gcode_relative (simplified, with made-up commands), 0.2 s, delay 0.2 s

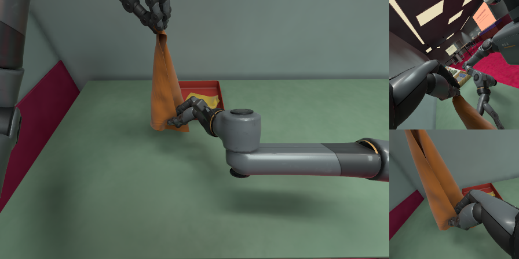R 489 61 170, 10 81 -57, 99 -13 -1, 0, tips 16 39 125, 24 50 125, 6 49 126, -13 48 121. L 501 70 414, -17 -47 -86, 28 82 -50, 0, tips 17 -39 125, 24 -52 125, 6 -50 126, -13 -48 121. Base. Head 0 49. Camera 128 0 535, 66 0 -75, 0 -100 0

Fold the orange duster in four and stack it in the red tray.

T1 G91 G1 X7.1 Y-18.1 Z8.9 A-3.3 B0.5 C1.6 S0.0
T2 G91 G1 X5.6 Y-0.7 Z-0.3 A0.5 B0.0 C0.0 S0.0
